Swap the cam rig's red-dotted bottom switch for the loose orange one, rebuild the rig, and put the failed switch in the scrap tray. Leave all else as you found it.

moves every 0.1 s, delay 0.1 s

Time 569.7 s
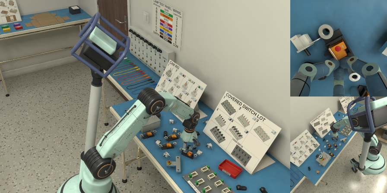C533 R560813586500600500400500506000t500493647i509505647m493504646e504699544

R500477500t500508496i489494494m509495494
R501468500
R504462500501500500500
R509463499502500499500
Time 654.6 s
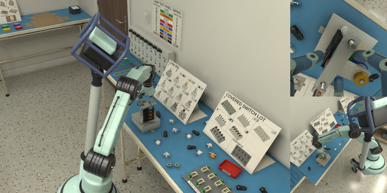C533 R502778650499600502450498587056t500464647i531518647m469518646e476696569

R500489500
R500478500
R500474500
R500476500
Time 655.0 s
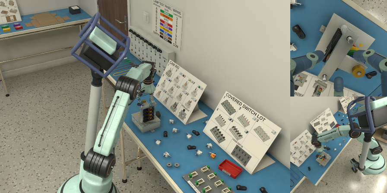C533 R502772650499600502450498587056t500464647i531518647m469518647e476695568

R500486500
hold
hold
hold
R509504479500494500500t500505500i495497500m505497500
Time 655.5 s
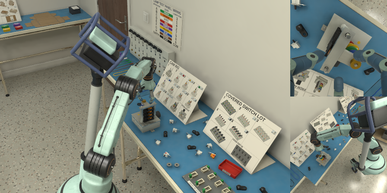C533 R502767650499600502450498587056t500464647i531518647m469518647e475694567

R518509458500488500500m508495500
R522511449500486500500t500505500i495497500m504497500
R522512451500486500500t500505500i495497500m504497500
R521514451499486500500t500501500i498499500m501500500
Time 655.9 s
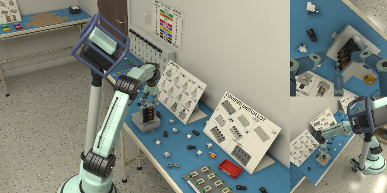C533 R508770636499600502438498578045t500469647i527516647m475515647e477687556

R521515451499486499500t500504499i494496498m506497498
R521517452499486499500t500501500i499499500m501500500
R521520453499485500500t500505499i494496498m505497499
R521523454500485500500t500508497i490494496m509495497
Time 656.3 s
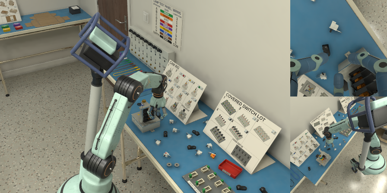C533 R517777615500600502423499563037t500473646i522513646m478513646e479682543

R520524455500486499500t500502499i497499499m502499499
R519525455499486499500t500498501i503502501m497502501
R520525455499486499500
R520524456499486499500
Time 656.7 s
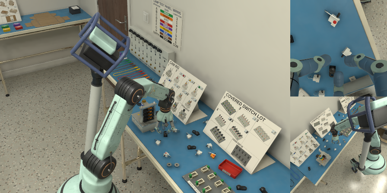C533 R526788594500600501410499545028t500476645i518511645m481511645e481680535

R520525455499486499500i502501501
R519526455499486500500
R519525456499486500500
R519525456500486499500
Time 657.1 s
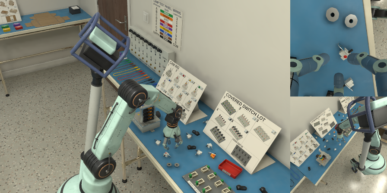C533 R535799575500600501403499524035t500474646i522513646m478513646e485680531

R518523458500487499500
R511514475499492499500
R504504493
R500500500
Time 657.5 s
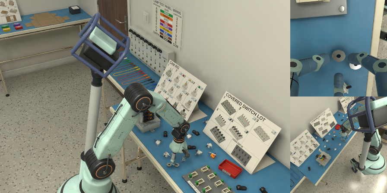C533 R542808558500600501400500507036t500474646i522513647m478513646e490683528

hold
R500501500
R499509501
R499517501
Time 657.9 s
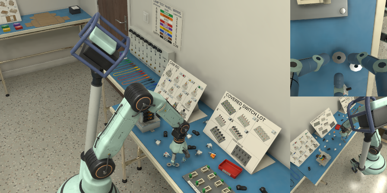C533 R543808558500600500400500507036t500474646i522513647m478513646e490683528

R499518501
R500515500
R500509500
hold
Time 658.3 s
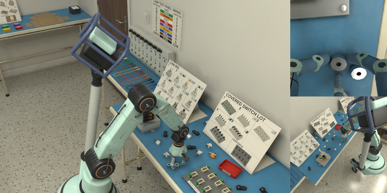C533 R542815558500600500400500507036t500474646i522513647m478513646e494686530

hold
hold
Rt500510500i496498500m508495500
hold
Rt500505500i496498500m504498500
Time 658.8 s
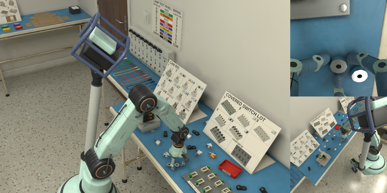C533 R542816558500600500400500507033t500476647i522513647m479512646e495686530

Rt500499500i496497500
Rt500503499i498499499m503498499
Rt500507498i493496497m508495497
Rt500510496i490495495m511493495
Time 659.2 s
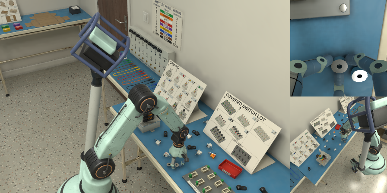C533 R542816558500600500400500507025t500480647i519511647m482511647e495686530

Ri490494495
R500493501
R499480502500499501500
R496472512500496501500t500507497
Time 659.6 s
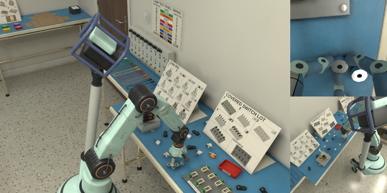C533 R542815559500600500400500507022t500483646i518511646m483510647e494686530

R491472529500492500500
R487475543500490500500
R485477548500489500500t500508497m511494495
R485478547500488500500t500509496i489494495m513493494
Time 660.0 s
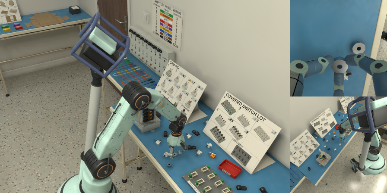C533 R539803570500600500400500497022t500482646i518510646m483510647e488682531

R485478548501487501500t500510496i488493494m514492493
R485479548501488501500t500511495i487493493m514492492
R485478549500488500500
R485478548500488500500i487493494
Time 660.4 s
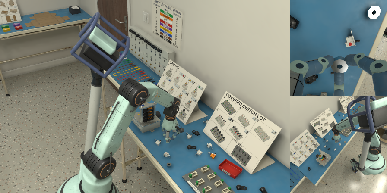C533 R532793591500600500402500478022t500483646i518510646m484510646e484682537

R485478548501488501500t500509496i489494495m512493494
R486478548501488501500t500510495i488493494m513493493
R486478548501488500500t500509496i489494495m512493494
R485478548501488500500t500510495i487494494m513492493
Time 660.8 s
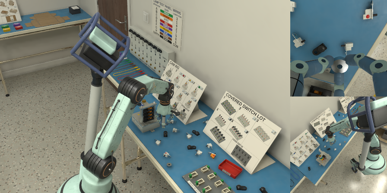C533 R525783613500600500408500461022t500483646i518510646m484510646e483685546

R485478548500488500500t500511495
R485478549500488501500
R485478549501488501500i487493494m514492493
R487480544501489500500
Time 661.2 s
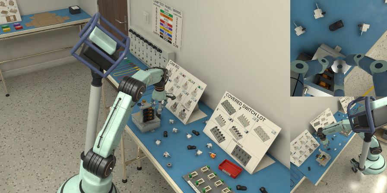C533 R518773634500600499417500444022t500483646i518510646m484510646e481691558

R488483537501491500500
R491488528500493500500
R495492519500495500500
R497495512501497500500
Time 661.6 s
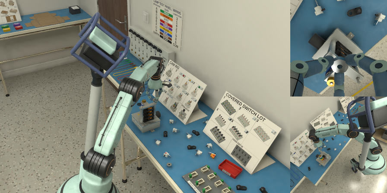C533 R513765650500600499426500433022t500483646i518510646m484510646e480700571

R498496507t500507497i491496496m510494495
R499498504500499500500
hold
hold
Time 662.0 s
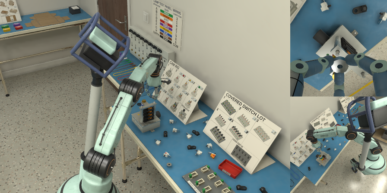C533 R512764654500600500428500431022t500483646i518511646m484510646e479703574

hold
hold
hold
R501506501
R501512502
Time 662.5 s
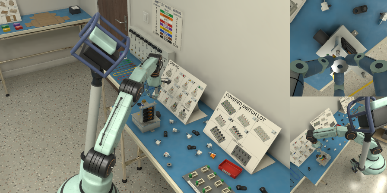C533 R512764654500600500428500431022t500483646i518511646m484510646e479703574

R501514502
R501512501501500500500
R500509500
R500505500
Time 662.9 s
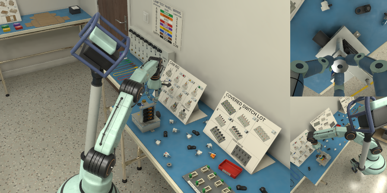C533 R513770655500600500428500431022t500483646i518511646m484510646e480704575

R500503500
hold
hold
hold
R500501500
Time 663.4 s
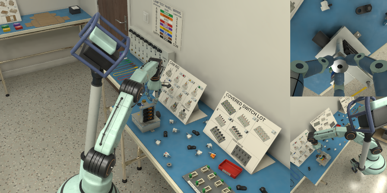C533 R513771655500600501428501431022t500483646i518511646m484510646e480704574

R500503500
R500504499
R500504499
hold
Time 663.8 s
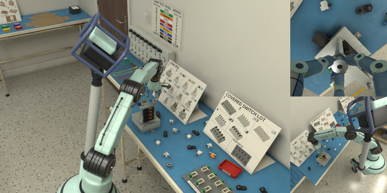C533 R513772655500600501428501431022t500483646i518511646m484510646e480704574

R500501499
Rt501509496i489496496m512493494
Rt501510495i488495495m513493493
R500500499500504500500t501513494i485493493m517491491
R500500499499523500500t501516492i482491490m520489488
R500500499499544500500t501516492i481491490m521488487
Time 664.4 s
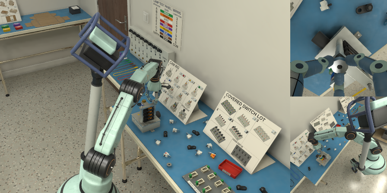C533 R513773655500600501426501432022t500483646i518511646m484510646e480703574

R500500499500553500500t501516492
R499500499500554500500t501516492
R499500500499554501500
R499500500499555501500
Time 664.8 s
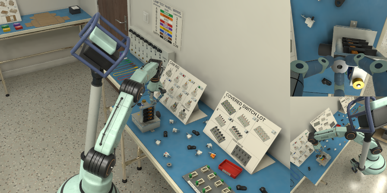C533 R513773655500600501400500499021t500483646i517510646m485510646e480703574

R499500500500555500500
R499500500500555500500
R499500501499555500500
R499500501499554500500
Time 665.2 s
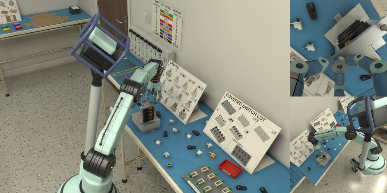C533 R513773655500600501432499574021t500483646i518510646m485510646e480703574

R499500501500554500500
R499500501500555500500
R499500502500556500500
R499500502500554500500
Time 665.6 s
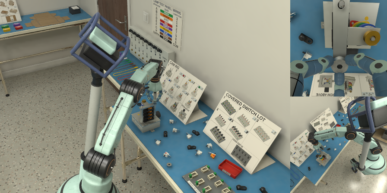C533 R513773654500600500509500600021t500483646i518510646m485510646e480704574

R500500502500554500500
R500500502500555500500
R500500502500554500500
R501500502500555500500
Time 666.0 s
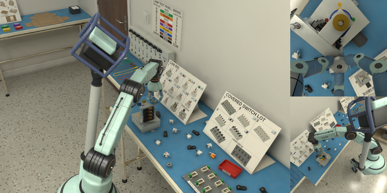C533 R512773654500600500579500561021t500483646i518510646m485510646e480704574

R501500502500555499500
R501500502500554499500
R501500502500554500500t501517492i481492491
R502500501500555500500t501517492m520488488
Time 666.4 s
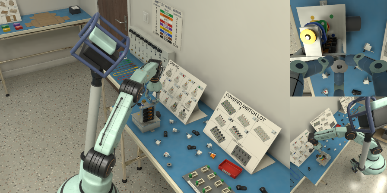C533 R512773654500600500599500483021t500483646i517510646m485510646e480704574

R502500501500555500500t501516492
R502500501500554499500t501517491
R502500501499556499500t501517492
R501500500499552500500t501517492i482492491
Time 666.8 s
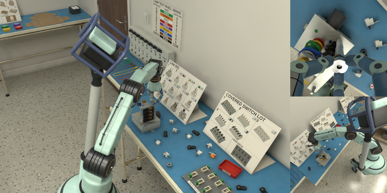C533 R512773655500600501554501416021t500483646i517510646m484510646e480704574

R501500500500532500500t501517492
Rt501516492
Rt501516492
R501500499500500500500t501516492
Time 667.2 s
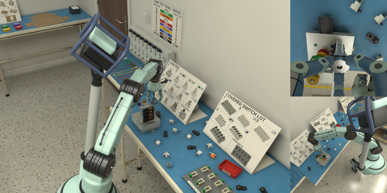C533 R512773655500600501507501400021t500483646i517511646m484510646e480704574

Rt501516492
Rt501512494i486493493m516491491
Rt500504498i495498498m506497498
Rt500499500i501501500m499500500
Rt500497500i503502500m497502500
R501500500t500496500i504503500m496503500
Rt500494500i505503500m495503500
Ri502501500
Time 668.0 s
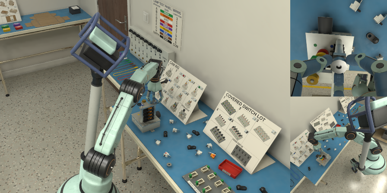C533 R513773655500600501507501400028t500479647i520512646m481511646e480704574

Rm498500500
R500500500500496500500
R500500500500477500500
R500500500500456500500
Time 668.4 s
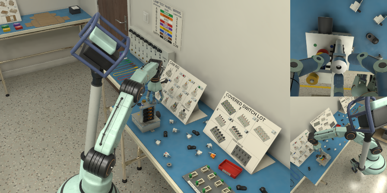C533 R513773655500600501510501400035t500475647i522513646m478513647e480704574

R500500500501447500500
R500500500501445500500
R500500500500446500500
R500500500500445500500
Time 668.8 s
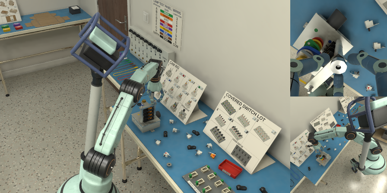C533 R513773655500600501574501433035t500474647i522513646m478513647e480704574

R500500500500445500500
R500500500501446500500
R500500500501445500500
R500500500500446500500
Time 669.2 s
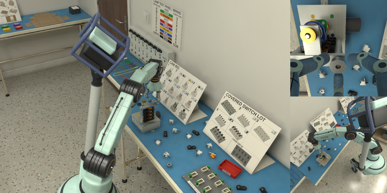C533 R513773655500600501600500510035t500474647i522513646m478513647e480704574

R500500500500445500500
R500500500500444500500
R500500500500444500500
R500500500500446500500
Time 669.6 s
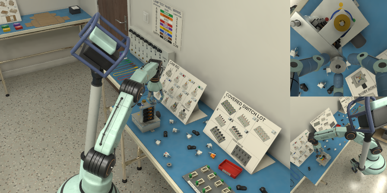C533 R513773655500600501560499580035t500474647i522513646m478513647e480704574

R500500500500445500500
R500500500500445500500
R500500500500446500500
R500500500500446500500
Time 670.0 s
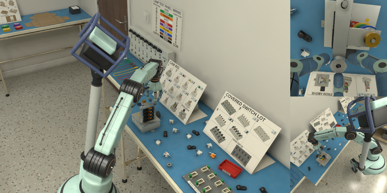C533 R513773655500600500481500598035t500474647i522513646m478513647e480704574

R500500500500445500500
R500500500501445500500
R500500500501446500500
R500500500500445500500
